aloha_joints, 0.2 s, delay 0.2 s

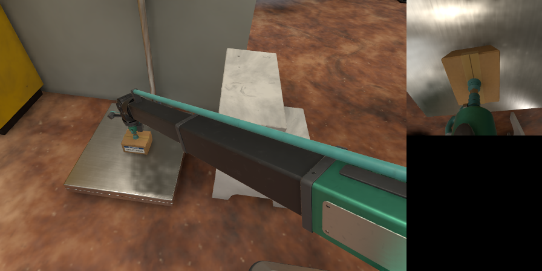R joints -48 65 306 306 0 -65 132, 715 737 149, 0 0 -100, 99 10 0, 0. Torso joints 295. Camera 57 390 957, 66 5 -75, 13 -99 5
[-0.837, 1.143, 0.306, 0.306, 0.000, -1.143, 2.307, 0.00, 0.295]

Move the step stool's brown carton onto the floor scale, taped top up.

[-0.837, 1.140, 0.307, 0.307, 0.001, -1.140, 2.306, 0.00, 0.296]
